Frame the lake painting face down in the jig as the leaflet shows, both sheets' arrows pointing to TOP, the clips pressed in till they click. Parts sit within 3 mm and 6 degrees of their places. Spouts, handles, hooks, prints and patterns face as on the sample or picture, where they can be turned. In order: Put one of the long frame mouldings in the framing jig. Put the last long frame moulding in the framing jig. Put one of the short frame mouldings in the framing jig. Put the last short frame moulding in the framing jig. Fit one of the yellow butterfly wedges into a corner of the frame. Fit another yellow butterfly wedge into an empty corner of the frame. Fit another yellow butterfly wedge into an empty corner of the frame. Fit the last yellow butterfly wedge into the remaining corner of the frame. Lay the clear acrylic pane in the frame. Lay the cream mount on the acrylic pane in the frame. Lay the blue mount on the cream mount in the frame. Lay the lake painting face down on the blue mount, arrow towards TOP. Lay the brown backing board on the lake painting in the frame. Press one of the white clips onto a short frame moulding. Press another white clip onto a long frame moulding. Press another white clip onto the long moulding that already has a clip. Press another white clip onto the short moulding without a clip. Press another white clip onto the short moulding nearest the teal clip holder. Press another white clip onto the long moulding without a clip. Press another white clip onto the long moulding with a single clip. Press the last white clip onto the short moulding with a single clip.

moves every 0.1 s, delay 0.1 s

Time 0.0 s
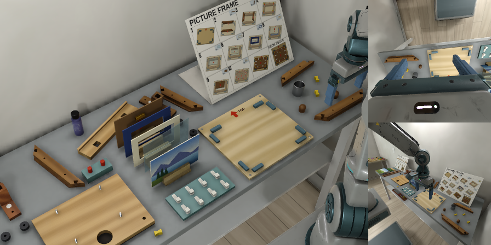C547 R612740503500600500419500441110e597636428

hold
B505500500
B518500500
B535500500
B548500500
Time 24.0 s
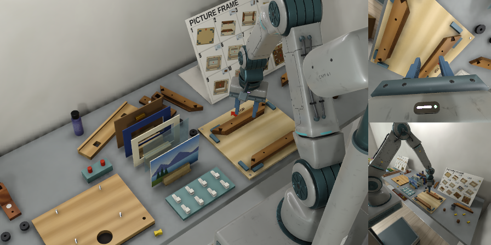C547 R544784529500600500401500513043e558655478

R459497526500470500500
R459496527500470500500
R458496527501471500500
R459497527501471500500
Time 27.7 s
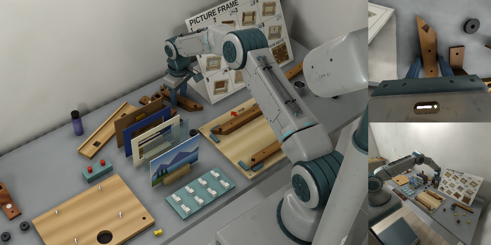C547 R495804562500600500442500419028e538699501

hold
hold
hold
R501489500
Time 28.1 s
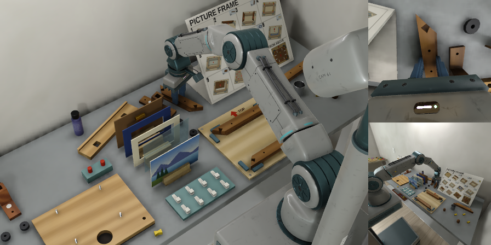C547 R495804562500600500442500419028e539699501

R501475499
R505458498
R509450494
R519451486500501500500
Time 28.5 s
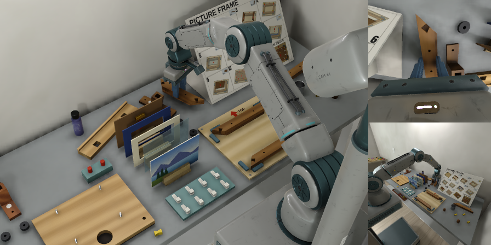C547 R497791561500600500442500419028e542688498

R527459476500503500500
R536472468500504500500
R542482464499505499500
R548492466499506499500
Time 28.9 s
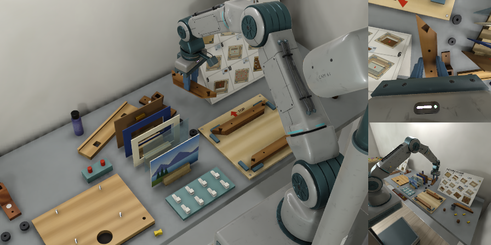C547 R510778550500600501438500421028e550669489

R551497470499506500500
R554503474500506500500
R556506478500506500500
R556508480500506499500
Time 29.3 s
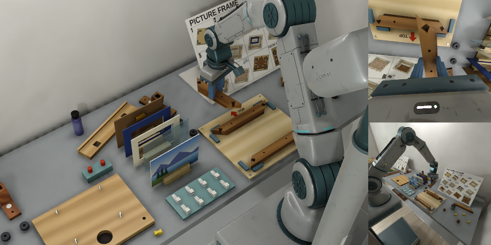C547 R531778539500600501432500427028e561658482

R557508482499506499500
R557509484499506500500
R558509488500506500500
R557510496500506500500
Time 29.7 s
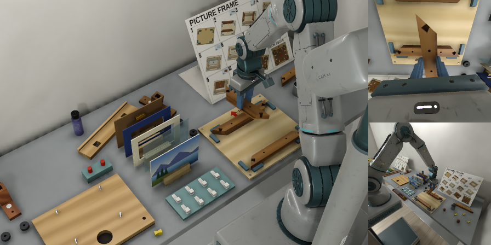C547 R554782533500600500426500433028e571654480

R556513503500505500500
R552520509500505500500
R546526511500504500500
R534526510500503499500
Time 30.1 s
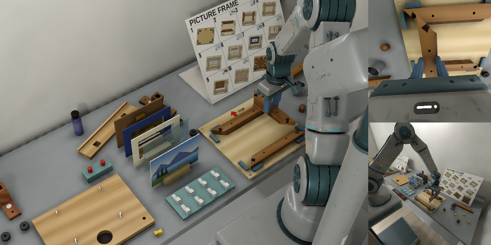C547 R575789535500600500421500438028e582658485

R524520507500502499500
R512511503
R505503501500501500500
hold
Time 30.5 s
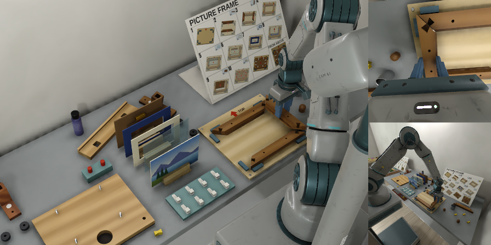C547 R581795537500600500420500440028e585662489

R499499500
hold
hold
R500507500
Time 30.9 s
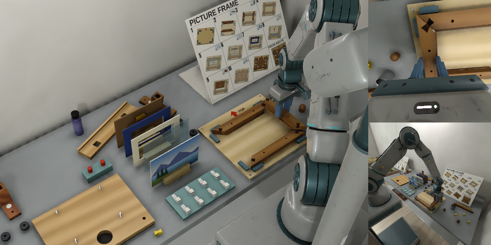C547 R581795537500600500420500440028e585662489

R501514501499500499500
R500518501
R499514501
R500508499
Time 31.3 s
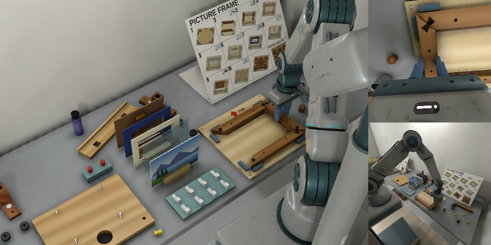C547 R581801537501600499420500440028e584666492

hold
hold
hold
R500501500500500500515
hold
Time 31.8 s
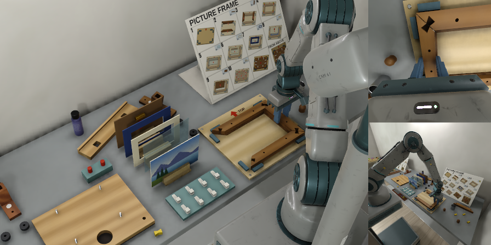C547 R581801537501600499420500440028e584666493

hold
hold
hold
hold
R501489500
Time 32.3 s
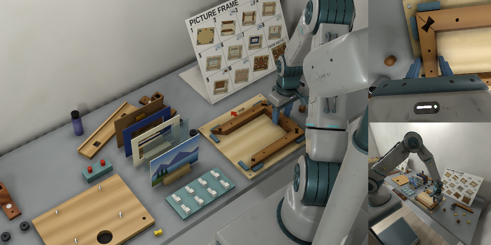C547 R581802537501600499420500440043e584667493

R501479503500497500500
R505470514500489499500
R509469525501481498500e514492491
R512472535501474498500e517498496
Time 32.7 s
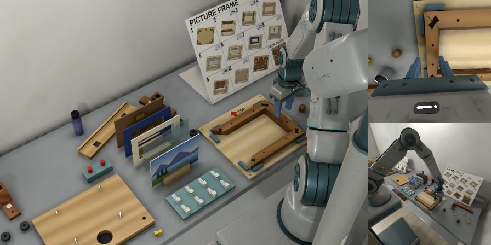C547 R583792542502600500429502430043e587662489

R514478538501471498500
R514487540501470498500
R514493540501470497500
R514496539501470497500
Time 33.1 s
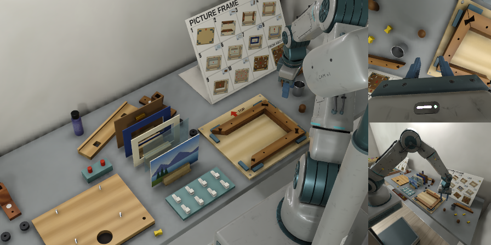C547 R588785557505600503462504407043e593666491

R514498540501470497500
R514500540501470497500
R514501540501470496500
R514501539501470496500
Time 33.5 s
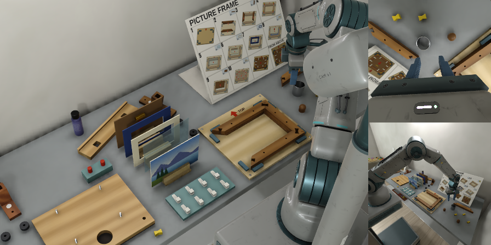C547 R594785573508600506503506400043e598676497

R514501539501470496500
R514502540500470496500
R514506540500470495500
R513515538500472495500
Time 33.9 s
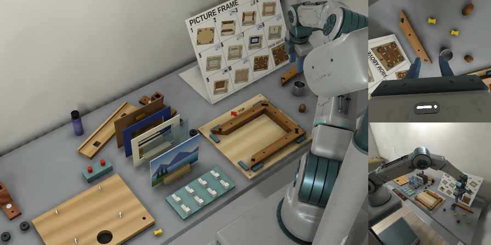C547 R600786589510599509544504410043e601690504

R511524534500475495500
R508526525500482496500
R505522516500488498500
R503512507500494499500
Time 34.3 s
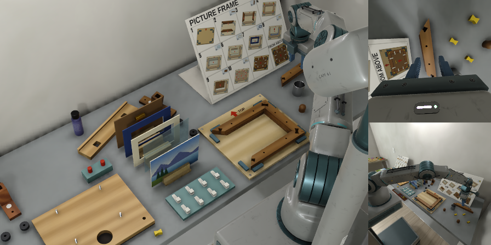C547 R604795599513599511566500425043e599706509

hold
hold
R499499500
hold
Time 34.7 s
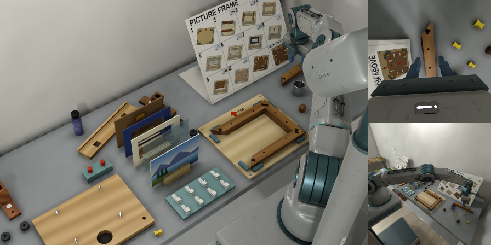C547 R604796600513598512568500426043e599708510

R499504500
R498512498
R498518497
R498518498
R499513499
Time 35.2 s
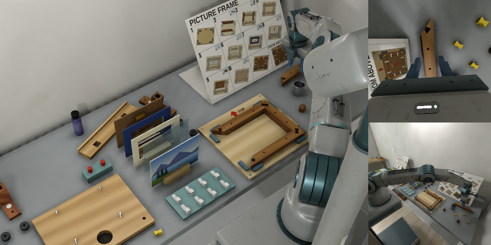C547 R603801599513598512567500426043e599711510

R500507500
hold
hold
hold
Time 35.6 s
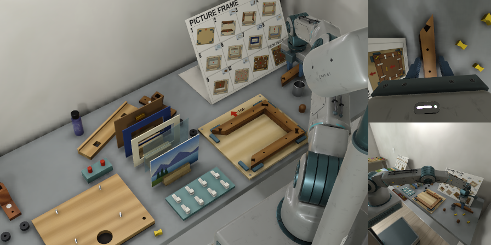C547 R603804599513598512568500426043e599712511

R500500500500500500460
R500500500500500500460
R500500500500500500471
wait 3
R499489500
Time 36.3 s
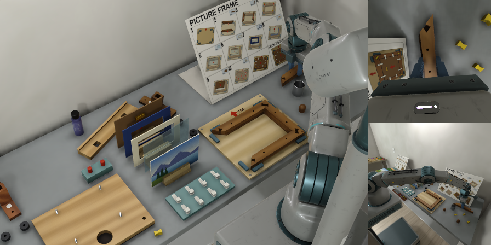C547 R603804599513598512568500426028e599712511

R498478497500501500500
R493465490500505501500
R487461479500510501500
R480461469500516502500
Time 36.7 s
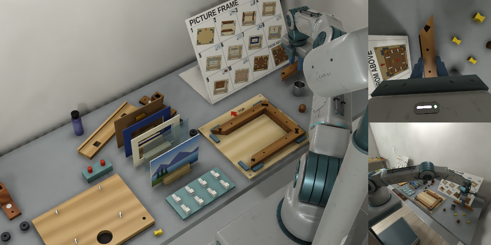C547 R601792596513599511563501422028e599699508

R475468461499519502500
R472479457498522502500
R470488456498523502500e489461482
R470494455499523502500
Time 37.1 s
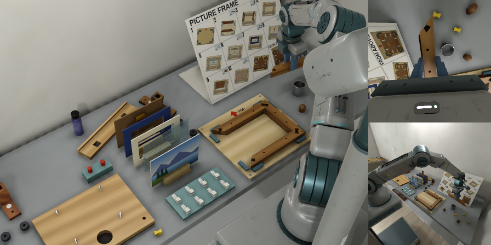C547 R590783580513599507538501407028e595680500

R470497455499522502500
R470499455499523501500
R470499455498523501500
R470498455498523501500
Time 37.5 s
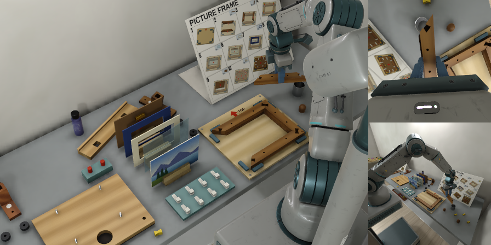C547 R578782562512599502507501400028e588668494

R471498455499523500500
R470499456499523500500
R470499456499523500500
R471499456499523500500
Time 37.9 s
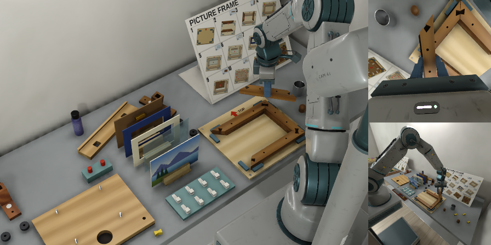C547 R566781544512599497476500403028e579660487

R471498455498522499500
R470498456498522499500
R470500456499523498500
R470506456499523498500
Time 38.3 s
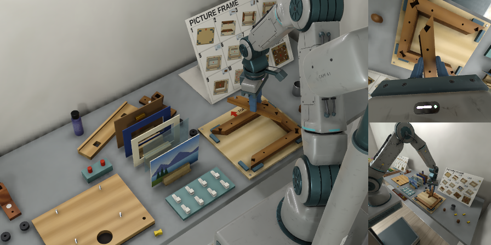C547 R554781527511599492447500415028e570654480

R471513457499522498500
R474523461499520498500
R478529466499518499500
R483528474499513499500
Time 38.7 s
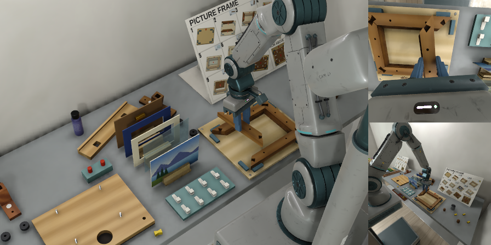C547 R543789511511599488425501433028e559655479

R488520482499509499500
R494511491
R497503497500502500500
R500500500
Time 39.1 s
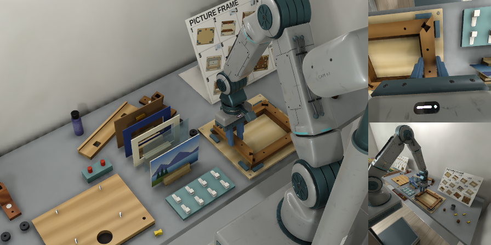C547 R540795506511598486420501440028e555658480

hold
hold
R499506499
R498513499501500501500
R498516499
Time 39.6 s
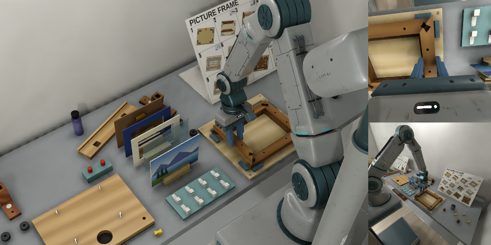C547 R540796506511598486420501440028e554659482

R499514500
R500508500
hold
hold
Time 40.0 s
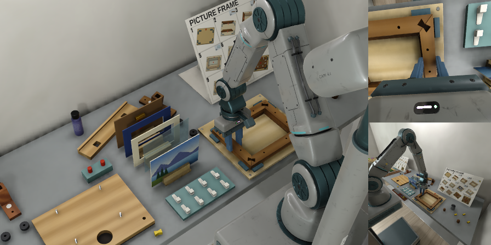C547 R539801506510599487420501440028e553662484

R500500500500500500515
hold
hold
hold
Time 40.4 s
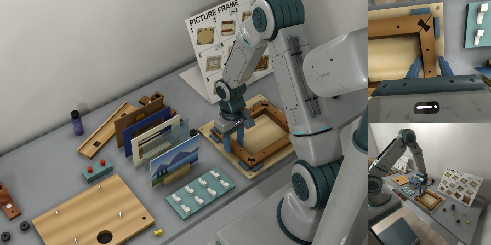C547 R539801506510599487420501440043e553662484

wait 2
R500489499
R498477497
R490466487501501500500
R482464475501502500500
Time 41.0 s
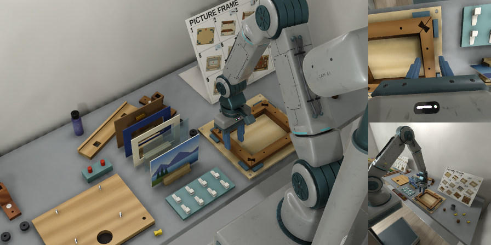C547 R538793504510599488420501440043e554656478

R474467465502503501500
R470474459502504501500
R467483456502504501500
R465490454502504501500
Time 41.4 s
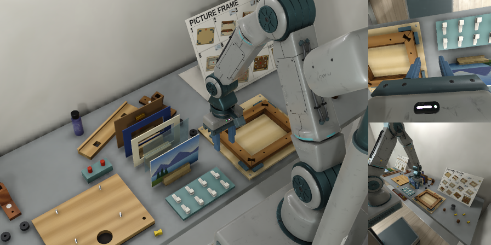C547 R526782489508599491417502444043e551647463

R465494453502505502500
R465496453503505502500
R465497453503504502500
R465499454502504502500
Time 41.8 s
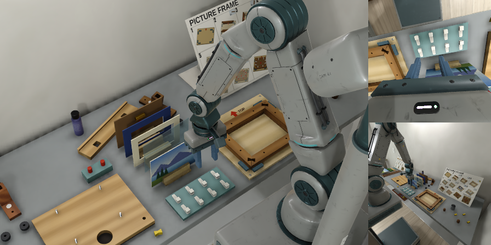C547 R512780470506600494414502449043e544644451

R465501454502504502500
R465505454502504502500
R465510454502504502500
R466514455502505502500
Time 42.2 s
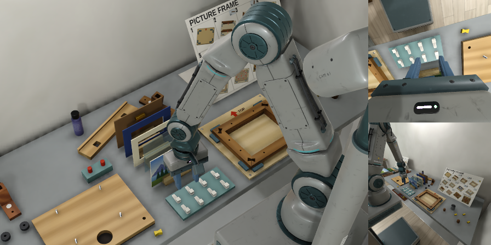C547 R498782451503600497411501455043e535645441

R467516457502504502500
R469517459502504502500
R475515467
R482510477501502501500
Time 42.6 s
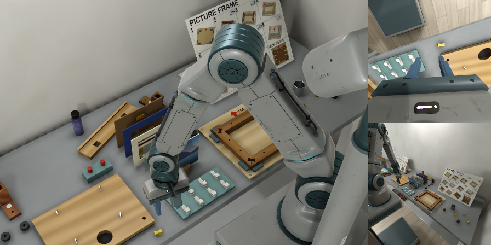C547 R486789435501600500409501459043e523650430

R490505488
hold
hold
hold
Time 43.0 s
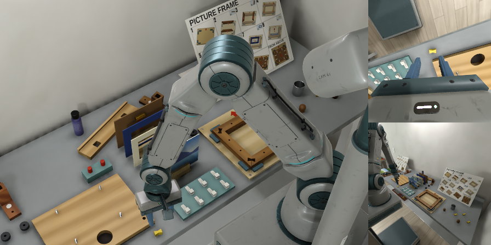C547 R483790432500600500408500460043e520651428

hold
R500500500500500500488
hold
hold
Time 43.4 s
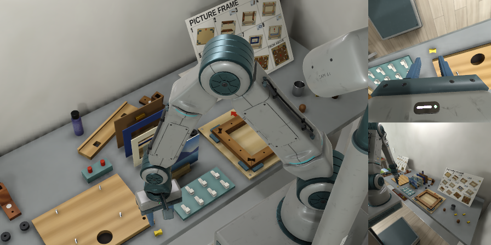C547 R483790432500600500408500460031e520651428

hold
R500501500
R497507498
R494515496500501500500
R494520496
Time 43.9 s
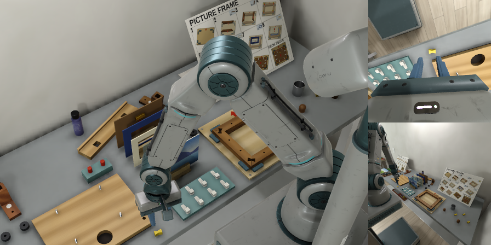C547 R482793431500600500408500461031e518653427

R497520498
R499512499
R500505500
R500500500500500501500
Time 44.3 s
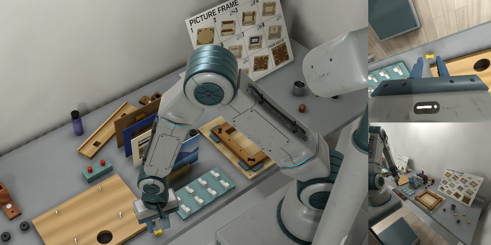C547 R481799430500600500408501461031e513657427

hold
hold
hold
R500506500
R500512500
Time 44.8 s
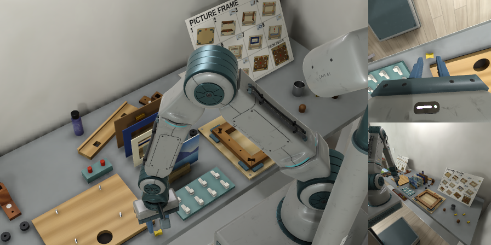C547 R481799430500600500408500461031e513658427

R500516500
R500514500
R500508500
R500503500
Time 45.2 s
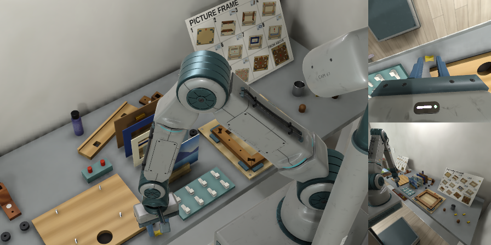C547 R481804430500600500408500461031e509662427

hold
hold
R500500500500500500469
hold
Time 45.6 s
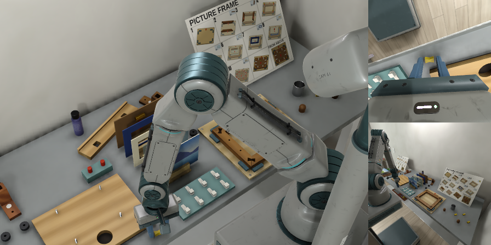C547 R481805430500600500408500461021e509662427

hold
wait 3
R500489500
R501476500e518483503
R503461504500499500500
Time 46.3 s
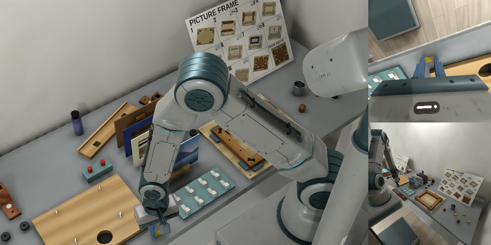C547 R481802430500600500408500461020e512658428

R506454511500497500500
R512454523500492500500
R518460534500489500500
R521464540500487499500
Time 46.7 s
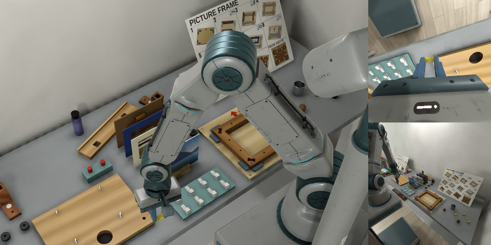C547 R484785436499600501411500455020e528646433

R522465542500487499500
R522465542500486499500
R522466542500486500500
R523472544500485500500
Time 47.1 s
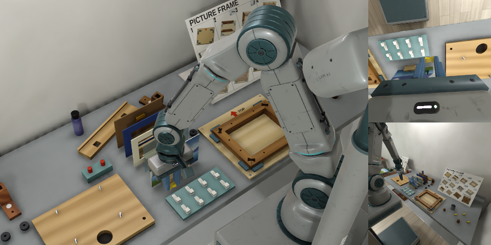C547 R493770453500600500421500439020e545639438

R525479547500485500500
R526487551500484499500
R526493552501483500500
R527499552501483500500
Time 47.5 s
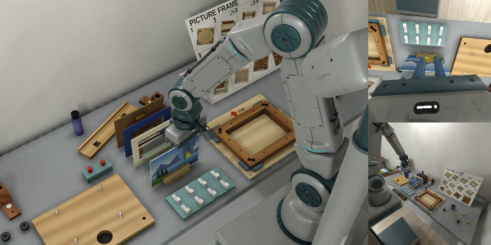C547 R503762472500600500436500424020e554637443

R527502552500483500500
R526506552500483500500
R526511551501483500500
R525520547501484500500
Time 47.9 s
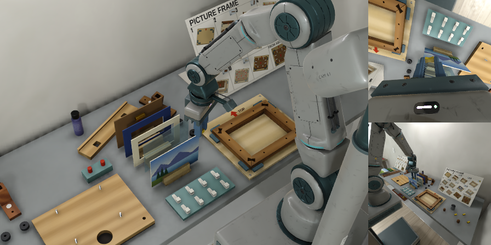C547 R514764493499600500455500411020e557640453

R522529543501486499500
R519539538500488500500
R517544534500489500500
R516546531501490500500
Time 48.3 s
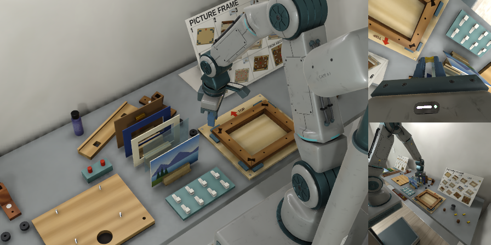C547 R523777510500600500473500404020e557649470

R514544528501491500500
R511535522501493500500
R508525516500495500500
R504513508501497500500
